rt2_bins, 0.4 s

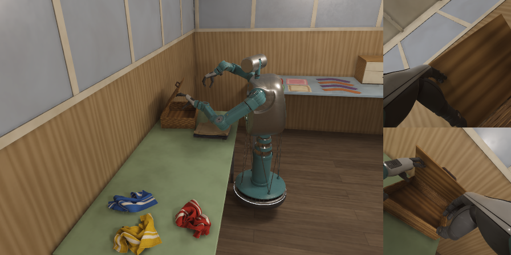R 506 -183 303, 16 0 -99, 99 0 16, 29, tips 15 25 125, 21 69 125, 4 69 125. L 704 37 225, 91 -13 -40, -40 6 -92, 96, tips 15 13 123, 21 -106 124, 4 -105 125. Base. Camera 113 2188 1040, 20 -88 -43, -98 -21 -3

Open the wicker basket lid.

0 128 128 128 128 128 128 176 128 128 128 128 128 128 128 128 128 152 132 145 129 139 128 0 128 128 128 128 128 128 128 128 128 128 128 128
